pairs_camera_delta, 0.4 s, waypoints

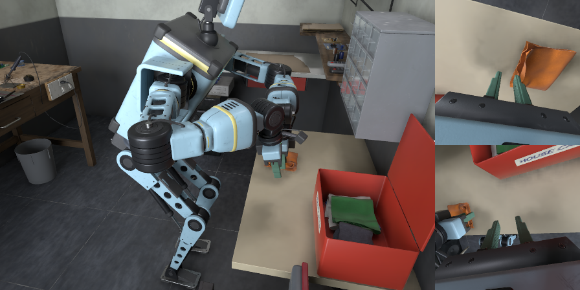R 181 72 960, 26 73 63, -16 67 -72, 34. L 241 65 1167, 16 81 57, 25 -59 77, 26. Base. Camera 672, 0 -87 -49

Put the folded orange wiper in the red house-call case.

L: position x=+2 y=-37 z=-11 rotation rx=-2.7 ry=-0.8 rz=+0.4 | base forward=+0 left=+0 turn_left=+0.0
